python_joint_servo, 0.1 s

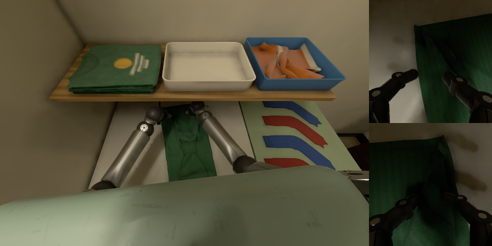R joints 17 6 -26 81 3 -69 109, 640 -130 778, 47 -3 -88, 4 -100 6, 29, tips 0 -24 145, 23 102 129, 0 22 146, -23 102 129. L joints 12 10 -32 98 0 -72 113, 600 78 834, 55 -7 -83, -18 -98 -4, 34, tips 0 27 145, 23 -102 129, 0 -25 146, -23 -102 129. Torso joints 800. Base. Head -6 59. Camera 122 -7 1511, 51 -6 -86, -11 -99 0
right.servo_j([0.289, 0.107, -0.447, 1.419, 0.061, -1.207, 1.905])
right.gripper.move(0.029)
right.move_thumb(0.000, -0.024, 0.145)
right.move_index(0.023, 0.102, 0.129)
right.move_middle(0.000, 0.022, 0.146)
right.move_ring(-0.023, 0.102, 0.129)
left.servo_j([0.203, 0.179, -0.551, 1.708, 0.000, -1.255, 1.974])
left.gripper.move(0.034)
left.move_thumb(0.000, 0.027, 0.145)
left.move_index(0.023, -0.102, 0.129)
left.move_middle(0.000, -0.025, 0.146)
left.move_ring(-0.023, -0.102, 0.129)
torso.move(0.800)
base.move(0.000, 0.000, 0.000)
head.move(-0.110, 1.026)

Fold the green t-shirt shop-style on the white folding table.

right.servo_j([0.296, 0.114, -0.464, 1.415, 0.072, -1.214, 1.905])
right.gripper.move(0.020)
right.move_thumb(0.000, -0.019, 0.145)
right.move_middle(0.000, 0.017, 0.146)
left.move_thumb(0.000, 0.026, 0.145)
